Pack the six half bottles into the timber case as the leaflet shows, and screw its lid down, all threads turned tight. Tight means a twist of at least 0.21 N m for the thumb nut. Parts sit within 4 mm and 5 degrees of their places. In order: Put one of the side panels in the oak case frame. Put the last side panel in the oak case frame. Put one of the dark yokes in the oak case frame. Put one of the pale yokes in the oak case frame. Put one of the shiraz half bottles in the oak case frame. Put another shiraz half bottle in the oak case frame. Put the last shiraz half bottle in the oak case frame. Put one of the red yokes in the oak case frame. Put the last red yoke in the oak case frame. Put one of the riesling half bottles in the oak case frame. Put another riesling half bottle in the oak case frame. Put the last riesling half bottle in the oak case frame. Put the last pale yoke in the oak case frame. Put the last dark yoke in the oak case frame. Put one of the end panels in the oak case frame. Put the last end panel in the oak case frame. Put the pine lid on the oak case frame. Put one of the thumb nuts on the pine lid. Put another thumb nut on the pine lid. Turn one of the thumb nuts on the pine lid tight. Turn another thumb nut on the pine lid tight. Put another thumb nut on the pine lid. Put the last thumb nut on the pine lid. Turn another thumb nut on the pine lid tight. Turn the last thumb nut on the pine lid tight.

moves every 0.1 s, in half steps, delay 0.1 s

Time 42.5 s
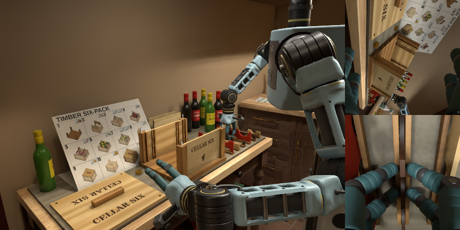C516 R568623566500600500430500429008t519488631i519512631m481512631r481488631e621514578 L492590394459532586452413509112t519566631i519434631m481434631r481566631e588571366

Rt500506500i500495500m500495500r500506500
Rt500505498i500492497m500492497r500508497
Rt500515492i500477487m500478488r500522488
Rt500523485i500465475m500466476r500533476
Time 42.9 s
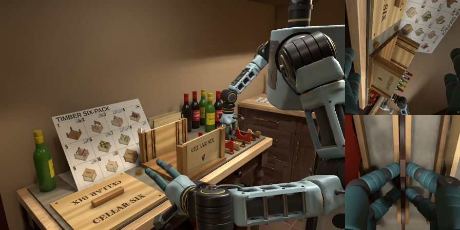C516 R568622566500600500430500429001t519492632i519509632m481509632r481492632e621514578 L492590394459532586452413509112t519566631i519434631m481434631r481566631e588571366

Rt500525483i500462471m500463472r500536472
R500494498
R500474498t500523485i500463472r500535473
R498446498i500464472
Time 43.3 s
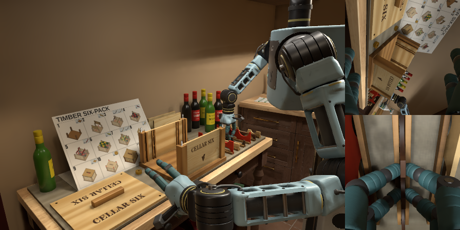C516 R568622566500600500430500429000t519493630i519508631m481508631r481493631e622513578 L492590394459532586452413509112t519566631i519434631m481434631r481566631e588571366

R488416486500498498500
R472394470499498496500e531484493
R449382446497496493500
R430378427495496491500
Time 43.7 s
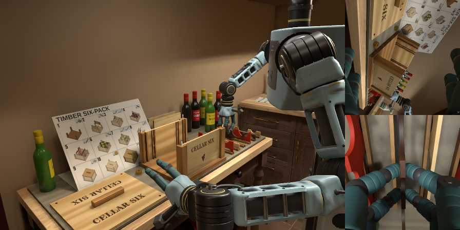C516 R564608562501600499430500428000t519493630i519508631m481508631r481493631e626511577 L492590394459532586452413509112t519566631i519434631m481434631r481566631e588571366

R414378410493496491500
R407380403493496491500
R402386400e388514520
R396394398497498495500e369508513
